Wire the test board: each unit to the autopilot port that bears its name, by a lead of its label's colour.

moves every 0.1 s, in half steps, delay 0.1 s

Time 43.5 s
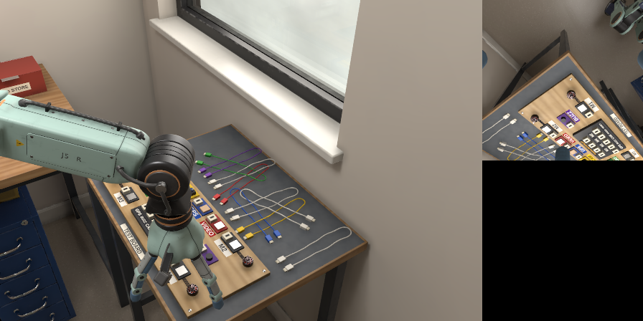C538 R472663377500600500419500559142t500418647i571541647m429541647e387585381

hold
B504500500
B514499500
B528498500
B541497500
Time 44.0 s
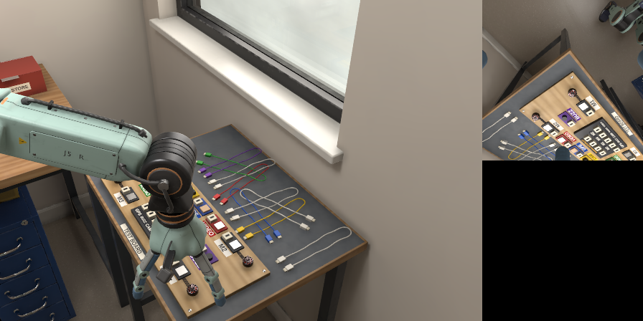C538 R475663381501600500419500559142t500418647i571541647m429541647e390585385

B551497500
B557497500
B560496500
B558496500
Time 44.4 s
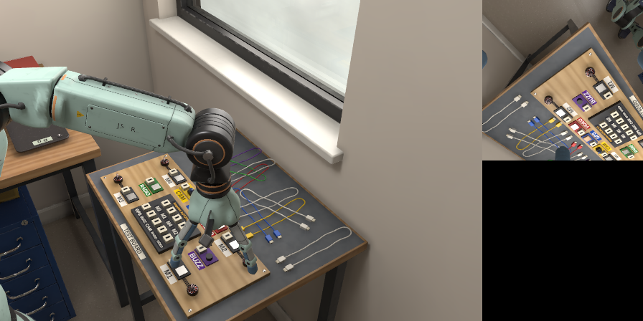C538 R489663398500600500419500559142t500418647i571541647m429541647e402585399

B552497500
B544497500
B532498500
B520499500
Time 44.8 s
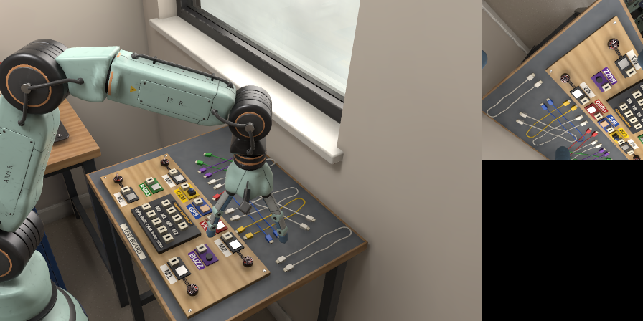C538 R504663416500600500419500559142t500418647i571541647m429541647e417585417

hold
hold
hold
hold
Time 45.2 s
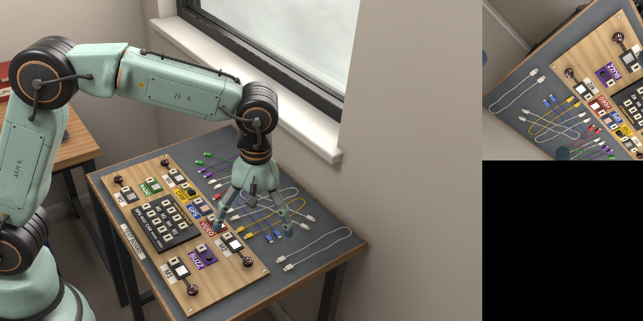C538 R505663417500600500419500559142t500418647i571541647m429541647e420585421

hold
hold
hold
hold
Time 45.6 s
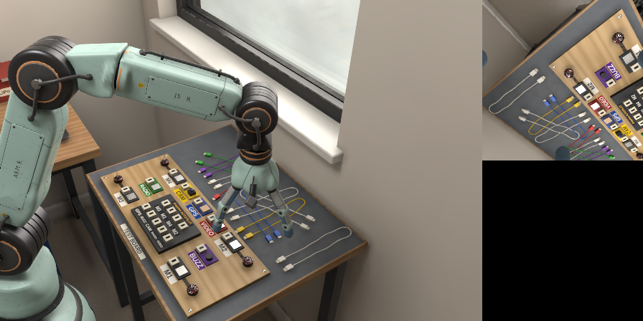C538 R505663418500600500419500559142t500418647i571541647m429541647e420585421

hold
R498500507500508500500t500508500i493496500m507496500
R496502517500520500500t500512500i490494500m510494500
R493502533500534500500t500511500i490495500m510495500
R489504545500548500500t500508499i491495499m509495499
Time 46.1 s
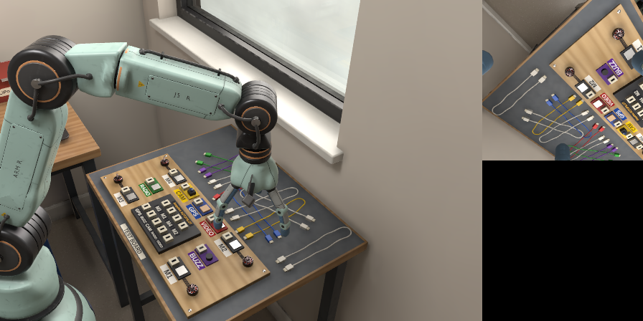C538 R505663419500600500423500564132t500426647i564537647m436537647e419585422

R487506552500556500500t500506500i491495500m509495500
R488506554500558500500t500505500i491494500m509494500
R488508554500558500500t500506500i490494500m510494500
R488508554500560500500t500507500i490494500m510494500
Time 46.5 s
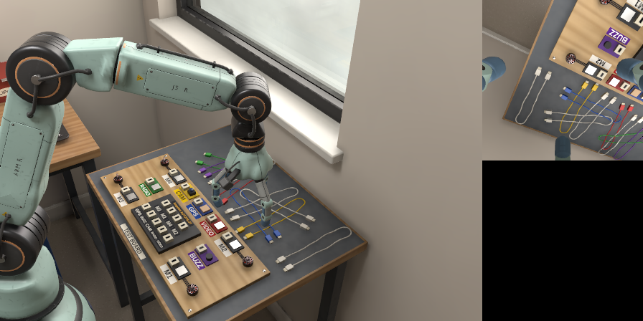C538 R502664430500600500454501589109t500435647i553531647m447531647e417584424

R488510554503560501500t500508500i490494500m510494500
R488510554503560501500t500508500i490494500m510494500
R487512552500558500500t500508500i490494500m510494500
R487512552500558500500t500508500i489494500m511494500
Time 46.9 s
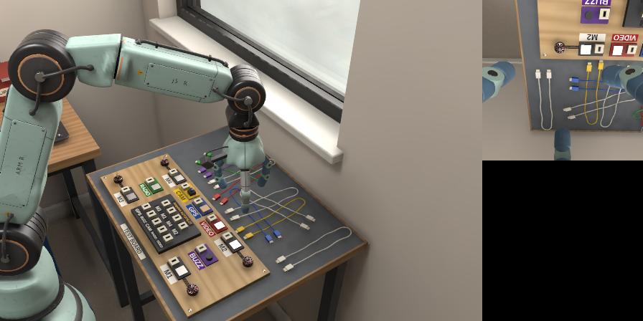C538 R499666442500600500499500600084t500444647i541523647m459523647e416584427

R487514552500560500500t500508500i489494500m511494500
R489514551500560500500t500511500i489494500m511494500
R489516551502558499500t500512500i489494500m511494500
R489516551502558499500t500512500i489494500m511494500
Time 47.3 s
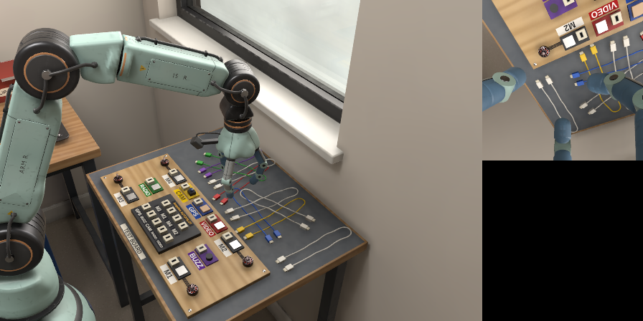C538 R496670455500600499547501588054t500458647i527515647m473515647e416585430

R487516552502560499500t500512500i495497500m505497500
R487518552500560500500t500513500i495497500m505497500
R489520551500558500500t500513500i496498500m504498500
R489520549502558499500t500502500i496498499m504498499
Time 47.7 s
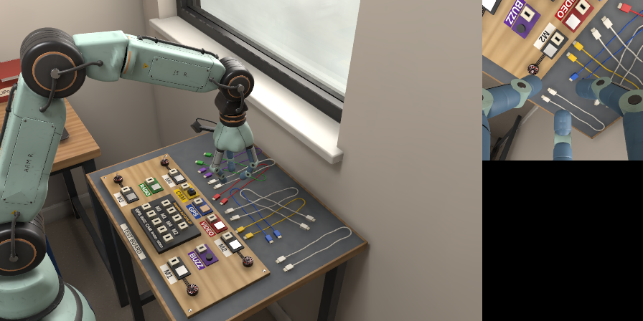C538 R494673465500600499578500563033t500471647i519511647m481511647e417586433

R489522549502560499500t500504498i492495497m508495497
R489524549501560502500t500503499i498498499m503498499
R490526548501560502500t500507498i495497497m505497497
R490526547502560499500t500509498i492496496m508496496
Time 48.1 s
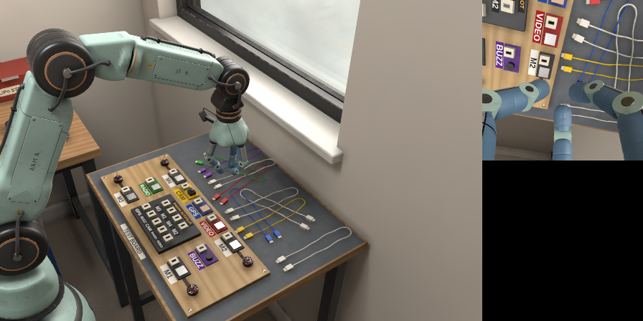C538 R491678476500600499597500523018t500478646i513507645m487507645e419588437

R490526547501558497500t500499501i501501501m498501501
R487528545500558500500t500501500i499500500m501500500
R490528547500560500500t500497502i507504503m493504503
R491530544500560500500
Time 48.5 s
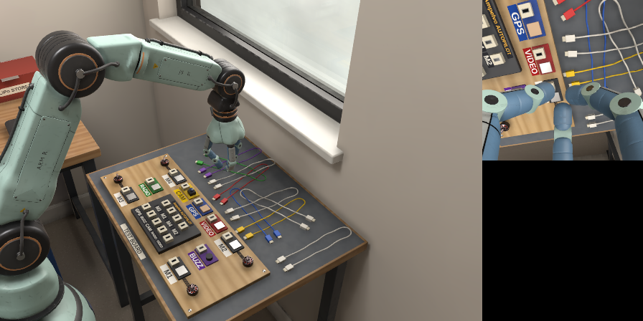C538 R489684486500600499597500478012t500482645i511506644m489506644e421591442

R488532543500560500500
R490532542498558501500
R491534544496558500500
R490536542496560500500
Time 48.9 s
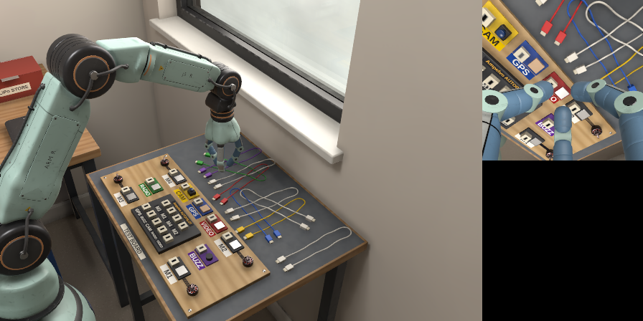C538 R486691496499600498578500437020t500481647i515509646m485509646e424595447

R491538540498560501500
R491538538497558503500
R493540537497558503500
R493544537497558503500
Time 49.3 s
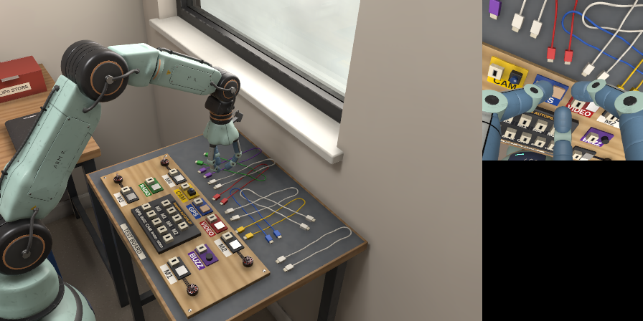C538 R484699505497600496542497409021t500481647i515509646m485509646e427601454

R490552540499548503500
R489564545498536501500
R490574542500520500500
R494578534
